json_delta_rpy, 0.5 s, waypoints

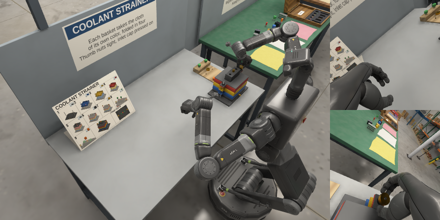R 413 -285 159, 0 0 -100, -19 -98 0, 29, tips 15 25 124, 24 68 125, 6 68 125, -10 43 56, -22 42 51. L 397 281 163, -1 -9 -100, -99 17 0, 28, tips 15 -25 124, 24 -68 125, 6 -69 125, -10 -40 66, -22 -39 59. Base. Camera -93 1021 1188, 45 -48 -75, -73 -68 0

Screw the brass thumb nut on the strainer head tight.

{"right": {"position": {"x": -0.5, "y": 0.5, "z": 6.5}, "rotation": {"roll": 0.0, "pitch": 0.1, "yaw": 25.7}, "thumb": {"thumb_x": 0.1, "thumb_y": -0.3, "thumb_z": 0.0}, "index": {"index_x": 0.0, "index_y": 0.4, "index_z": 0.0}, "middle": {"middle_x": 0.0, "middle_y": -0.3, "middle_z": 0.4}, "ring": {"ring_x": -0.1, "ring_y": 0.2, "ring_z": -0.2}, "little": {"little_x": 0.4, "little_y": 0.0, "little_z": 0.1}}, "left": {"position": {"x": -0.1, "y": -0.1, "z": 0.0}, "grip": 0.30, "thumb": {"thumb_x": 0.2, "thumb_y": -0.1, "thumb_z": 0.0}, "index": {"index_x": 0.0, "index_y": 0.7, "index_z": 0.2}, "middle": {"middle_x": 0.1, "middle_y": 0.7, "middle_z": 0.2}, "ring": {"ring_x": -0.1, "ring_y": 0.0, "ring_z": 0.1}, "little": {"little_x": 0.9, "little_y": 0.0, "little_z": -0.6}}, "base": {"forward": -0.1, "left": 0.1, "turn_left": 0.0}}
